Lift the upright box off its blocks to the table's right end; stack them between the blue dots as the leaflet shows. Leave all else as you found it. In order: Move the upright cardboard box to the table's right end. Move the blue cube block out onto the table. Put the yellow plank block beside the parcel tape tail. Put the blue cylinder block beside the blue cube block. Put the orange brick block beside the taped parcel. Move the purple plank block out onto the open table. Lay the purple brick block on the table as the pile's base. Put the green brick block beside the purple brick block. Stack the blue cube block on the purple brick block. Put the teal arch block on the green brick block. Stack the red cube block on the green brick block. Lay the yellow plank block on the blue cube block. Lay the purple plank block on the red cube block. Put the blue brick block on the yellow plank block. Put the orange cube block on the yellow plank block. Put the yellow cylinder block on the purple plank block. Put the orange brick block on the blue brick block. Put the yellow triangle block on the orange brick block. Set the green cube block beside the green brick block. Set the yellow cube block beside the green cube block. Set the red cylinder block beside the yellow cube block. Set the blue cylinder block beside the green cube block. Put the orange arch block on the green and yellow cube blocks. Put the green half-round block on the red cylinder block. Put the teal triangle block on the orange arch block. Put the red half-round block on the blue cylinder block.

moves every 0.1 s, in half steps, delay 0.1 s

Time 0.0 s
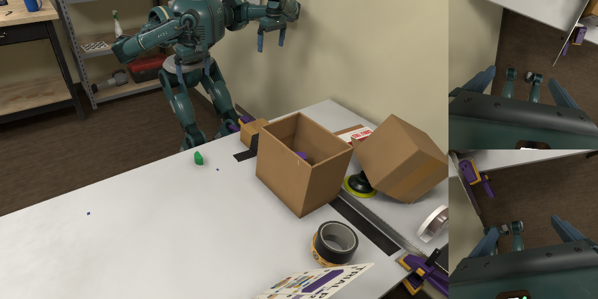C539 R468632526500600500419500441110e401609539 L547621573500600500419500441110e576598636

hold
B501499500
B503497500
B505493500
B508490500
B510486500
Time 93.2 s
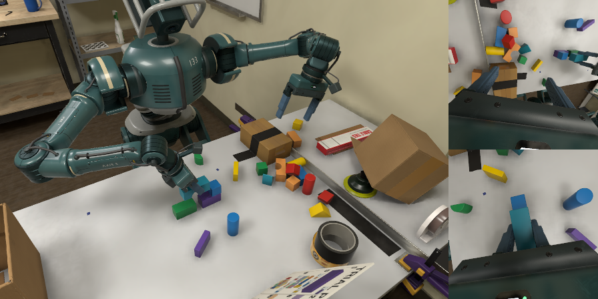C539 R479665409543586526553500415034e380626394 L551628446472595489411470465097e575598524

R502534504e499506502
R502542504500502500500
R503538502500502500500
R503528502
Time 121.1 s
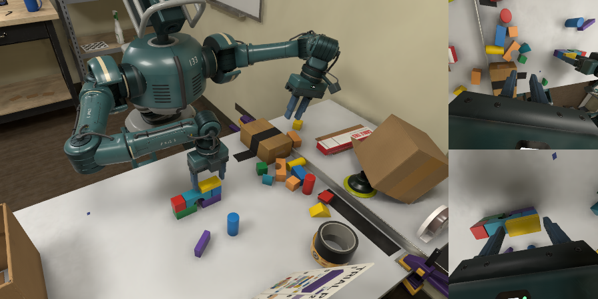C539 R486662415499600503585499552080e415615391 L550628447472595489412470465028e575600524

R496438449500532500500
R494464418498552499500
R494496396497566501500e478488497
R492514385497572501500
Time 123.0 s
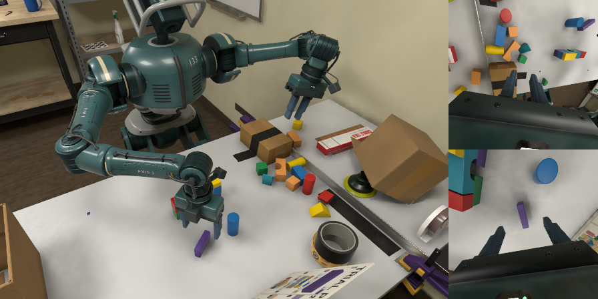C539 R484667372500600501592500462080e411615390 L550628447472595489412470465028e575599524

R500500500500500500460
R500500500500500500460
R500500500500500500460
R500500500500500500467
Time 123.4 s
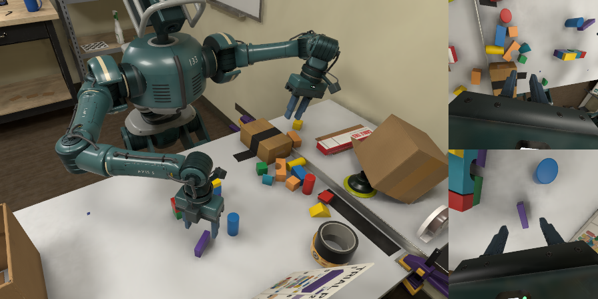C539 R484667372500600501592500462062e411615390 L550628447472595489412470465028e575599524

hold
hold
hold
hold
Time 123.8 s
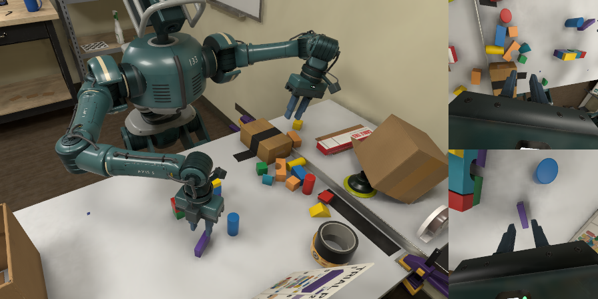C539 R484667372500600501592500462033e411615390 L550628447472595489412470465028e575599524

R500504500
R500524500499500497500
R502548501e494518501
R502560501e496522502
R502560501e501524503
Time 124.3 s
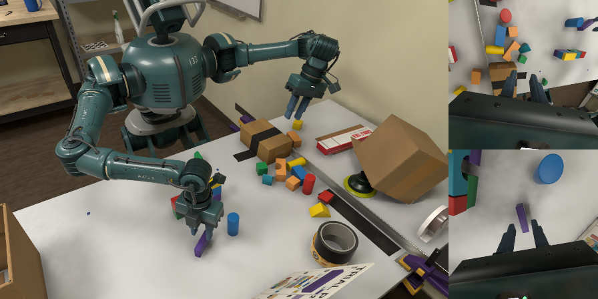C539 R484674372501600500592499461033e410618391 L550628446472595489412470465028e575599524

R500550500
R500536500
R500518500
hold
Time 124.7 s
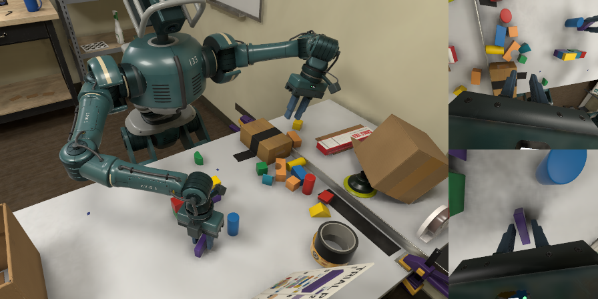C539 R484682372501600500592499462033e410622391 L550628447472595489412470465028e575599524

R500500500
hold
R500500500500500500467 L500500500500500500540
L500500500500500500540
L500500500500500500540
L500500500500500500540
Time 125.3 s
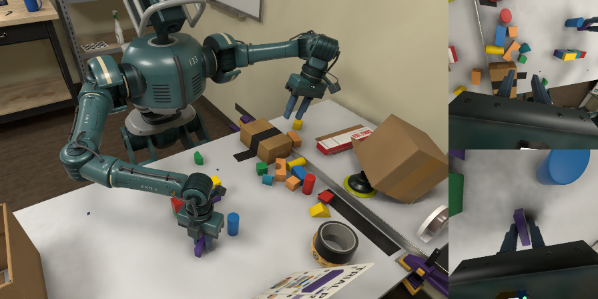C539 R484683372501600500592499462020e410622391 L550628447472595489412470465040e575599524

L500500500500500500535
hold
hold
hold
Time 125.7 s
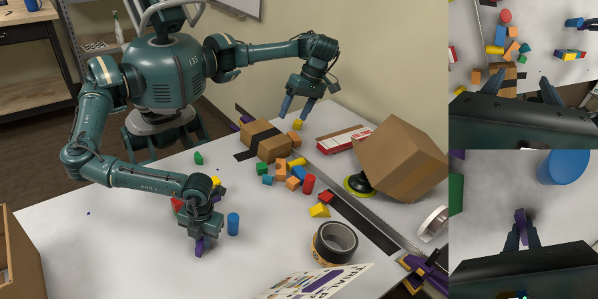C539 R484683372501600500592499462016e410622391 L550628447472595489412470465081e575599524

R500498500 L498500499502498501500
R500482500 L493492493508488506500
R502460501499498497500 L484482484518476513500
R508436513500496493500 L474470475527460521500
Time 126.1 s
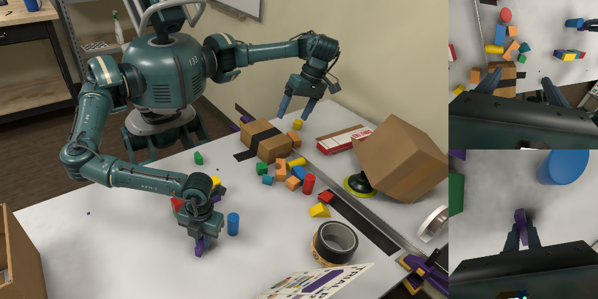C539 R484680372501600500592499462016e410621391 L549627446470595491415469459084e575598520

R517418531501492488500 L467464467535450527500
R532410556502484480500 L463460462541444528500
R541412574500478471500e478474497 L462458459543444530500e482476441
R544416584501478467500e481478496 L461456458540444530500e483478451
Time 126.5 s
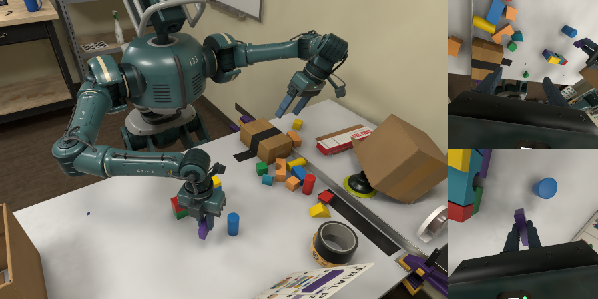C539 R489663381513599501594488470016e406615390 L542619439453588502442471424084e572594508

R546414585501478467500e488482499 L461456458540442530500e484484457
R546412585503476468500e497486501 L462456457540442530500e485488463
R546412585501476467500e503486499 L462458457540444530500
R546410588502476465500e510486500 L455462456540444530500
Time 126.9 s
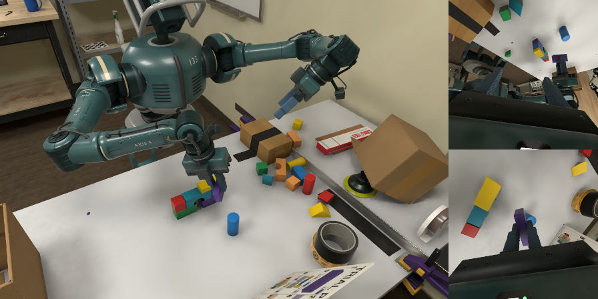C539 R497648396533594505593468483016e405612390 L535611431437577503478486403084e569592501

R545412587502476465500e513484502 L449474458538448526500
R542414583503476468500e520486502 L450498470525464517500
R539420578502478470500 L454516485512482508500e505526496
R533436562502484477500 L472516495
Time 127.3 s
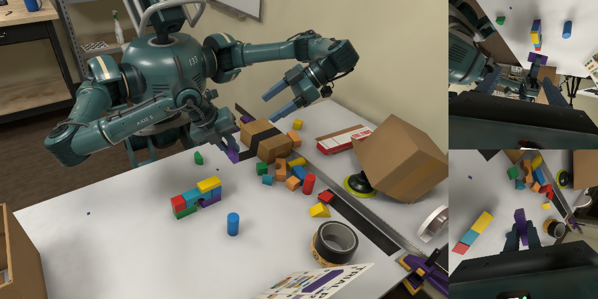C539 R506629414553584513585447498016e408609390 L525606423424565496513510401084e567591498

R522458542501490484500 L491508499501498503500
R512478521501494491500
R504492508 L500500500500500500500
hold
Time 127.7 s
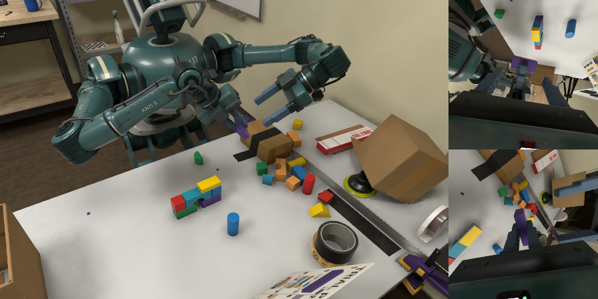C539 R511619423562576518577436504016e412608391 L522608422423563495516512402084e568594498

R498500499
hold
hold
L488514499499500504500
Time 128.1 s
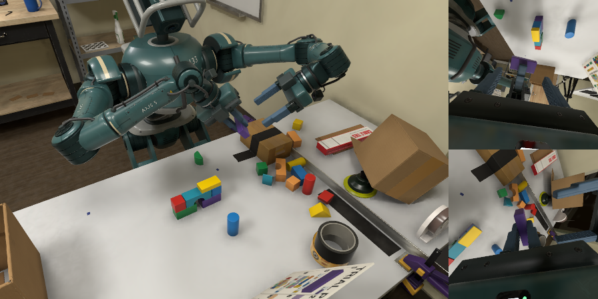C539 R511619423562576519577436505016e412608391 L522609422423564495516512402084e568594497

L476528500498500506500e508530503
L467536499498500506500e507536497
L465532498e503528495
L465528498
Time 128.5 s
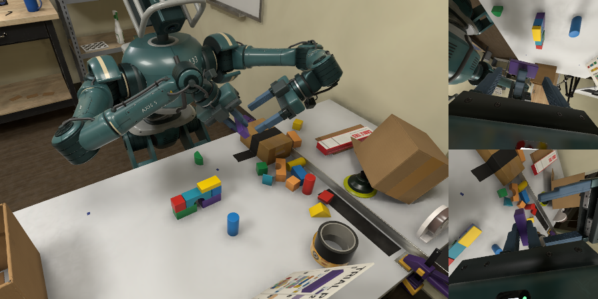C539 R511619423562576519577436505016e412608391 L516615422421561495516511402084e569600497

L467524499
L474520499
L481516499
L490508500
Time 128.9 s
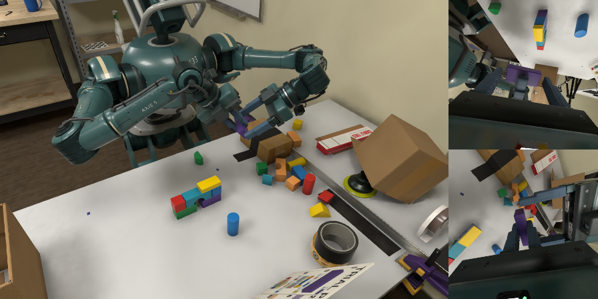C539 R511619423562576519577436505016e412608391 L510619421421561494516511402084e569602497

hold
L500500500
hold
L500500500502500501460
L500500500502500501460
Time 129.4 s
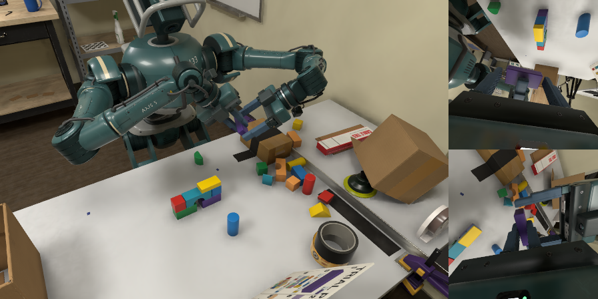C539 R511619423562576519577436505016e412608391 L509619421421561495516512402080e569602497

L500500500500500500460
L500500500500500500460
L500500500500502500490
L500500500500502500490
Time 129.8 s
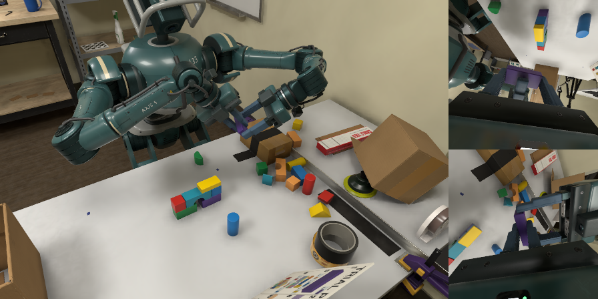C539 R511619423562576519577436505016e412608391 L509619421421561495516512402067e569602497

L500500500500500500490
hold
hold
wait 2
R500500500500500500515
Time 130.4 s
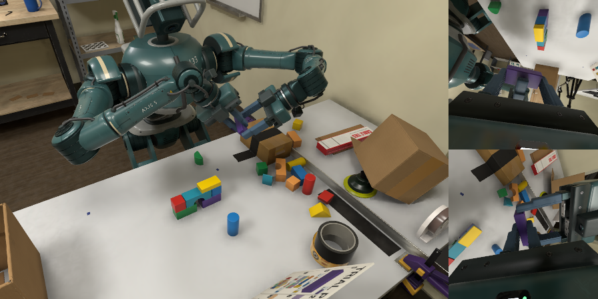C539 R511619423562576519577436504016e412608391 L509619421421561495515512402067e569602496

R500500500500500500512
hold
hold
R491490499
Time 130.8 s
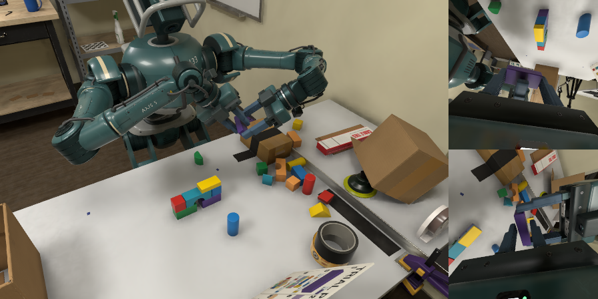C539 R511619423562576519577436504028e412608391 L509619421421561495515512402067e569602496

R476470493
R455454484502506501500
R436450473508516506500
R426468459518532510500
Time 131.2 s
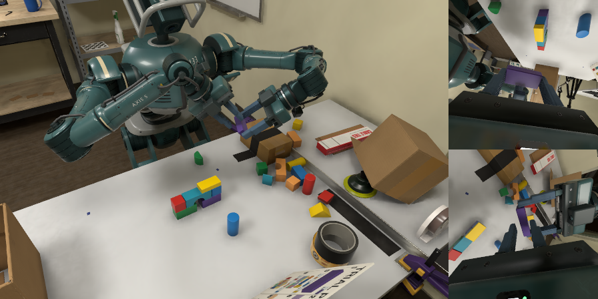C539 R502611420562577517578438499028e405605390 L509619421421560495515512402067e569602496

R426494449524548514500e427490500
R425514443529560518500e424494504 L491508496496508495500
R427520444532562520500e429496507 L474520492490518486500
R425522443532564520500 L454536483485532475500
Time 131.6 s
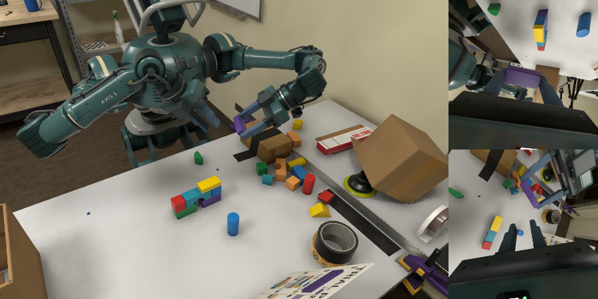C539 R489612411559580510577448463028e394603390 L508621421422562497512510401067e569602496

R425522443532562520500 L439548475481546465500
R425522443532562520500 L428556470477554460500
R427522444532562520500 L425560468474556457500
R425520446532564520500 L426560466474558457500e420476418
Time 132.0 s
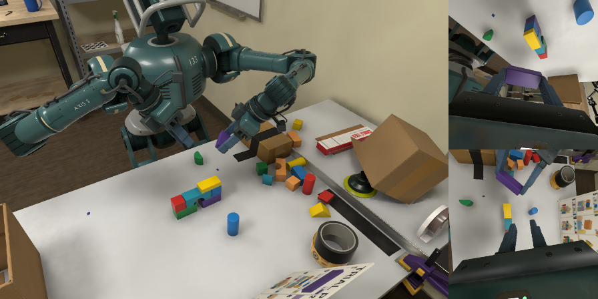C539 R471617397549587505552475418028e378604394 L493632415445583511474495404067e556599477

R423520447531564519500 L427560464474558457500e413472425
R423520447531562519500 L427558462474558457500
R424520448532562520500 L427556462474558457500
R425520446532562520500 L430560461472556459500
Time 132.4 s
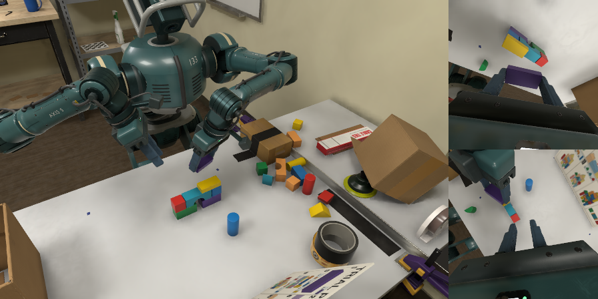C539 R455621386539592506511501401028e369605397 L478645408478597511434493425067e536594461

R426520449531562522500 L436568463475550463500
R426520449531564522500e474498513 L450570470481538472500
R426520449531562519500e476496513 L474564482490520483500
R426518449531562519500 L490548493496508495500
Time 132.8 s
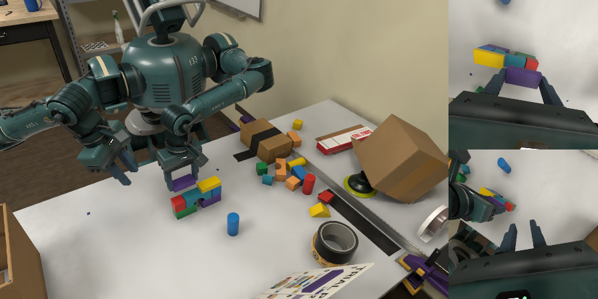C539 R440625375529595512465522409028e363605400 L467658402501600501415501447067e521597454

R431518452531560519500 L498524499
R441516459525552517500
R454512471518538513500
R473506483512522508500 L500498500500500500500
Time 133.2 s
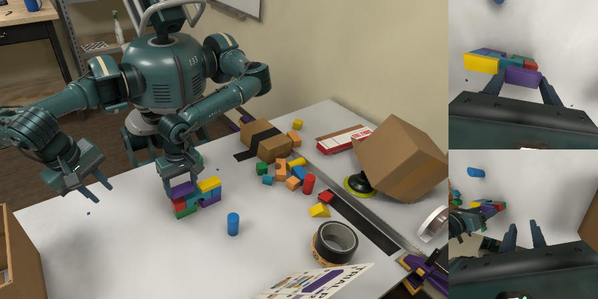C539 R428628367524595519434531431028e362605401 L467661401501600500415501448067e520598454

R488502492505510503500
hold
hold
R502500501
L502506501502500501500
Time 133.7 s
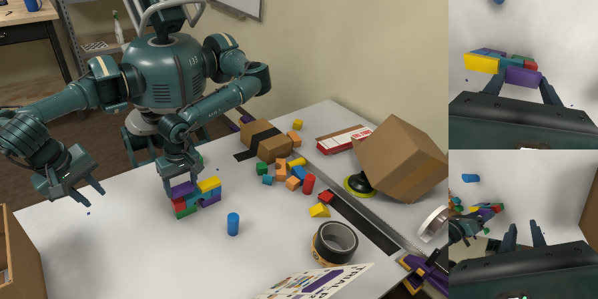C539 R426629366523595521429532437028e361606401 L467661401501600500415501448067e520598454

L502518501505498503500
L503526502507498505500
L502528501e499514497
L500522500e502506501
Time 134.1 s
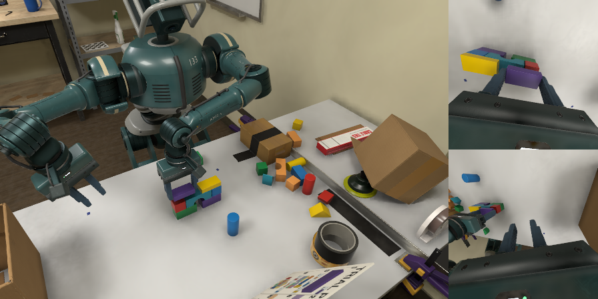C539 R426629366523595521429531437028e361606401 L467664402499600503415501447067e521601454

L500516500e500504500
L500510500
hold
hold
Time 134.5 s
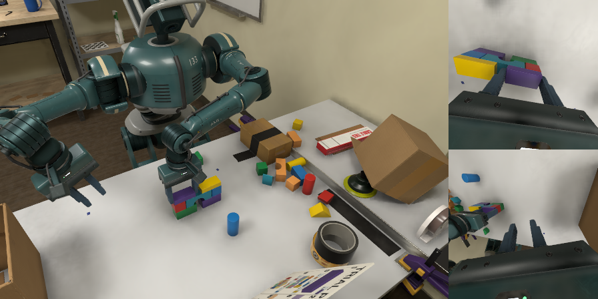C539 R426629366523595521429531437028e361606401 L467667402499600503415501447067e520602453

L500500500
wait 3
L500500500500500500514
L500500500500500500513
hold
hold
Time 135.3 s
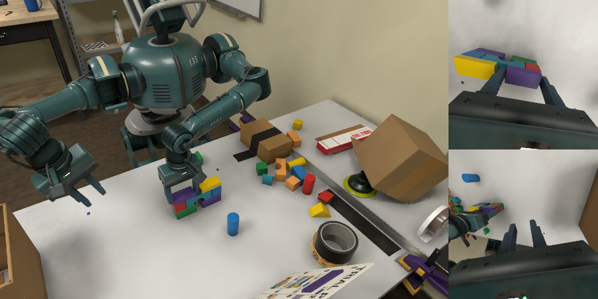C539 R426629366523595521429531437028e361606401 L467667402499600503415501447076e521602453

L500492500
L501472498
L510450502
L531434512499502502500
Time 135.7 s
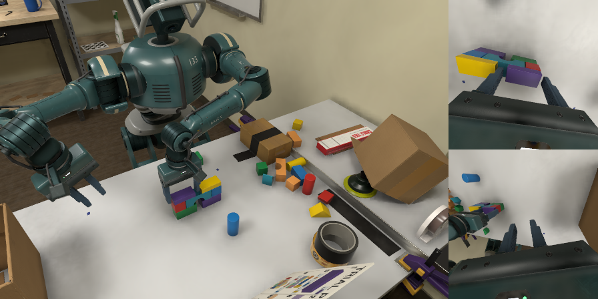C539 R426629366523595521429531437028e361606401 L467664401499600503415501447080e521599454

L561442525500504500500
L592468539500506500500e587472546
L611496550500508500500
L621506554500510500500
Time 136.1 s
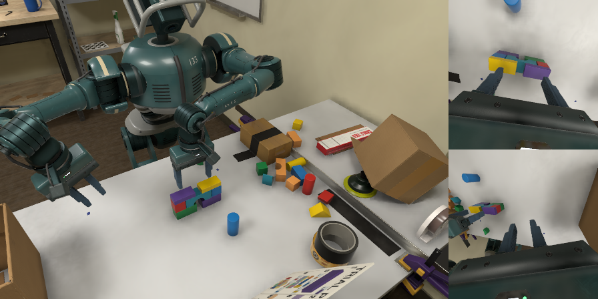C539 R426629366524595521429532437028e361606401 L482654407498600503413500450080e538594463

L621508554500510500500
L623508554500508500500e591502583
L622508555501508498500e580504585
L621508554501508498500e571506588
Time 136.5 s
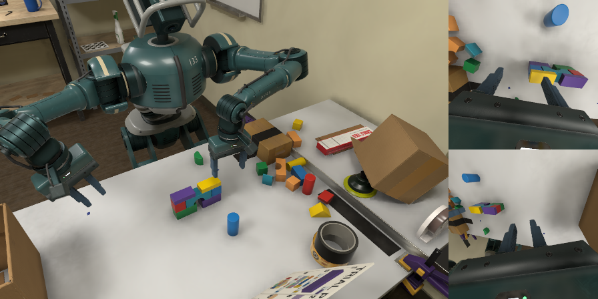C539 R426629366524595521429532437028e361606401 L504656417498600502411499455080e553595475

L621508554499508497500e564512590
L622506553498508499500e554510591
L619506553500510500500e546508592
L619506553500510500500
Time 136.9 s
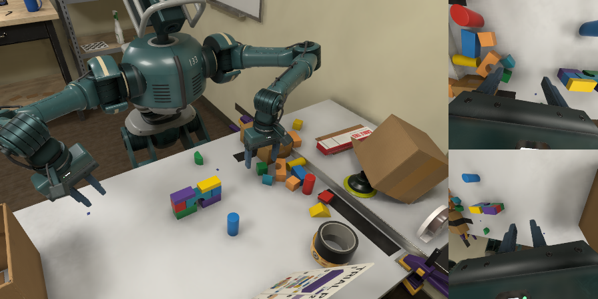C539 R426629366524595521429532437028e361606401 L530657428499600501408500461080e567597494

L617510552499508497500
L612520549499506497500
L594532540500506500500
L558542525500504500500
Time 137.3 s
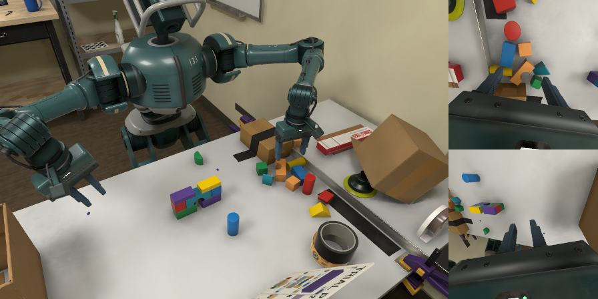C539 R426629366524595521429531437028e361606401 L557660440500600501406500467080e574602515

L525540510
L506524502
hold
hold
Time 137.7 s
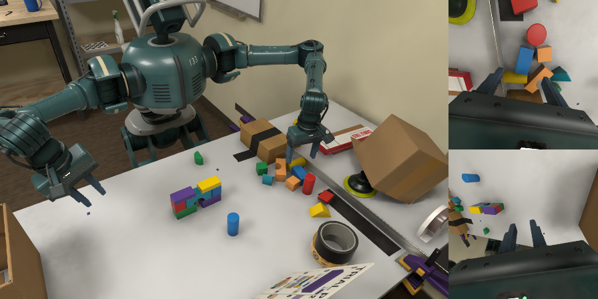C539 R426629366523595521429531437028e361606401 L562667443500600501405500468080e575604517

L498500499500500500468
hold
hold
hold
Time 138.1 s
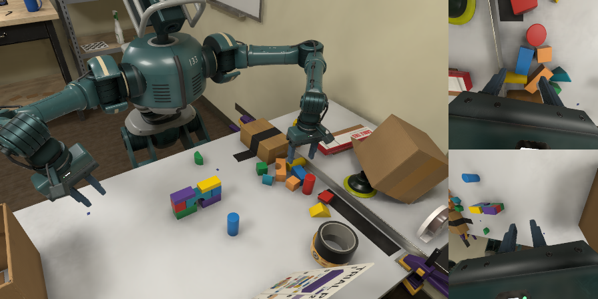C539 R426629366523595521429531437028e361606401 L562667443500600501405500468059e575604517

hold
hold
L500502500
L500520500501500498500e499498494
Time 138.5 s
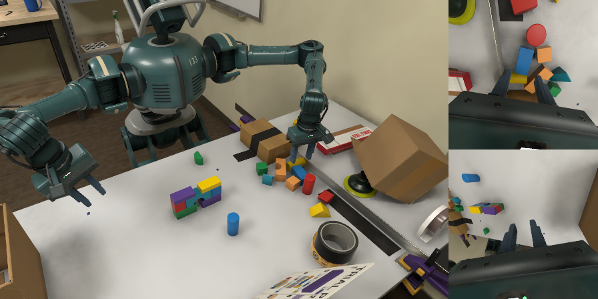C539 R426629366523595521429531437028e361606401 L562667443500600501405500468048e575604517

L500544500502500497500
L501556498
L500558500
L500548500
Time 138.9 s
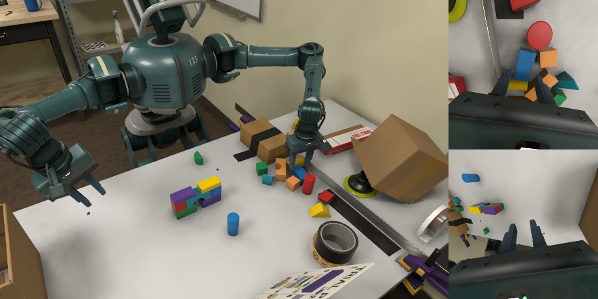C539 R426629366523595521429531437028e361606401 L562677442501600502405502468048e575607515

L500538500
L501522498
hold
L500502500
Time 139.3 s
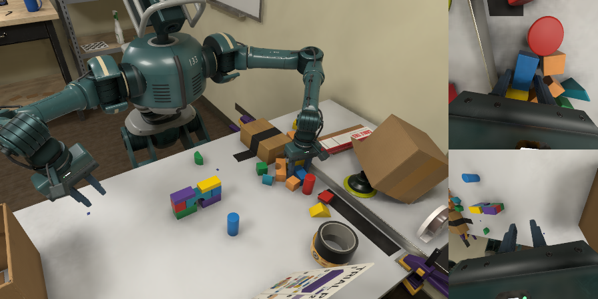C539 R426629366523595521429531437028e361606401 L562682442501600502405502468048e575609514

hold
L500500500500500500460
L500500500500500500460
L500500500500500500460
L500500500500500500464
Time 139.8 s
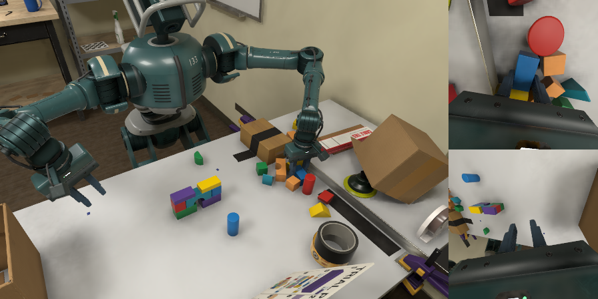C539 R426629366523595521429531437028e361606401 L562683442501600502405502468033e575609514

L500498500
L501482503
L499462502
L485440494500508500500
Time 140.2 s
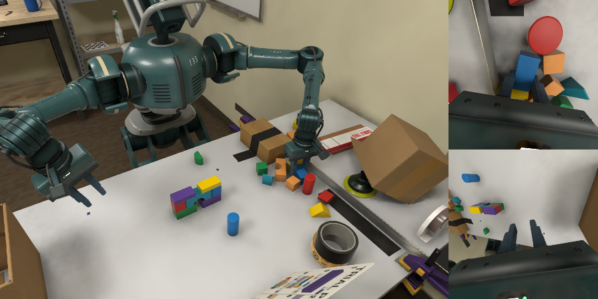C539 R426629366523595521429531437028e361606401 L562680443501600502405502468033e575609514

L464424485500518500500e494464484
L427432472500534500500
L398450461500546500500
L380464451502556501500
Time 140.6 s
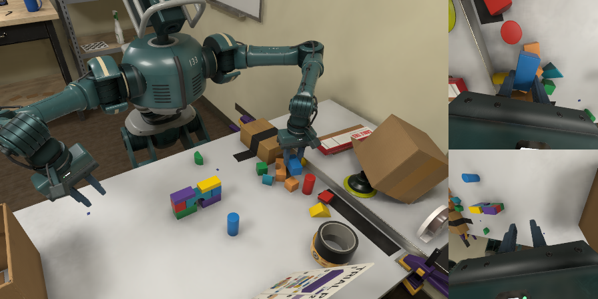C539 R426629366523595521429531437028e361606401 L552667438502600501401502485033e574603511

L379466450502558501500e467478411
L379466450500558500500e459476411
L378466452499556502500e453478414
L379466450499556502500e442482411
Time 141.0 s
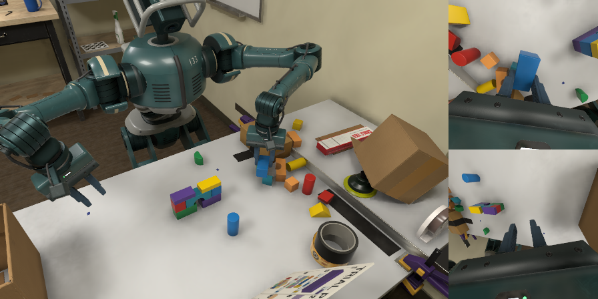C539 R426629366523595521429531437028e361605401 L526659428502600501404502526033e567598493

L377464449499558502500e435484414
L379464450499558502500e425486414
L379468450501556503500e418488419
L382476450499556502500e411492424
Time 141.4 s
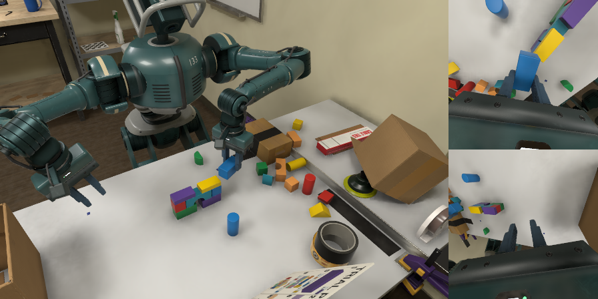C539 R426629366523595521429531437028e361605401 L497651416501600501425500567033e549594471

L387488453499554502500e410498433
L418512468499538502500
L456536482499520502500
L487534494
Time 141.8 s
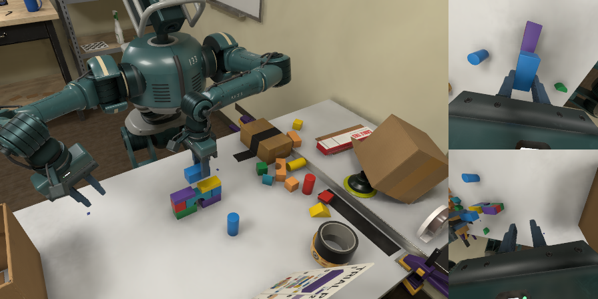C539 R426629366523595521429531437028e361605401 L480653410501600501447500585033e535596461

L499516497
hold
L502500501
L502500501
L500512500501500498500
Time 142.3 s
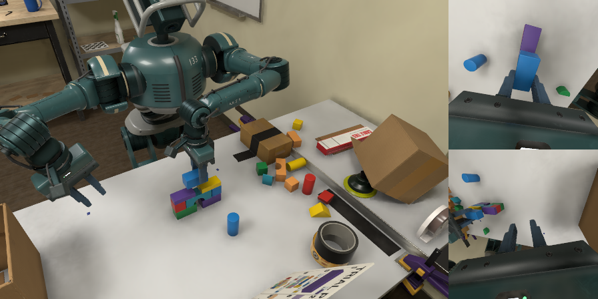C539 R426629366523595521429531437028e361605401 L479655409500600500448500585033e535597460

L501528498
L498534499
L500524500
L500512500
